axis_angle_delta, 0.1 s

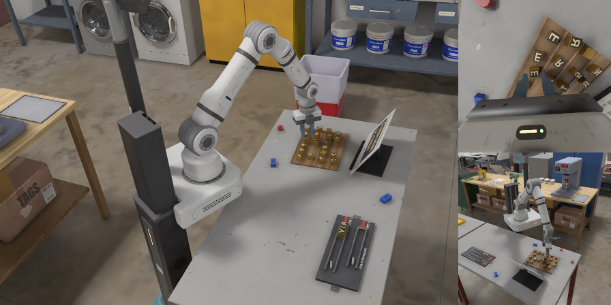R 584 -13 56, 1 0 -100, 91 -42 1, 27. Base. Camera -590 -1168 1244, 44 66 -61, 79 -60 -9

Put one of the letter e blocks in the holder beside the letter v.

position: 0.0 0.0 -0.1; rotation: 0.73 -0.68 0.04 0.1
base: 0.0 0.0 0.0
